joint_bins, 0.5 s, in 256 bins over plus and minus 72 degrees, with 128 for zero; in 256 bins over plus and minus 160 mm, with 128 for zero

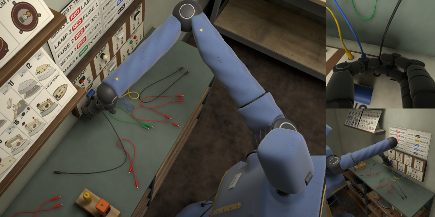R joints 111 32 -126 107 -64 -23 75, 873 -240 116, 51 -20 -84, 10 98 -17, 0, tips 0 -15 161, 15 8 160, -15 -3 155. Torso joints 680. Base. Camera 353 367 1489, 12 -47 -87, -92 -37 7

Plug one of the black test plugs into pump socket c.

128 129 128 130 127 127 129 0 128 127 130 128 129 130 128 130 129 128 128 128 128
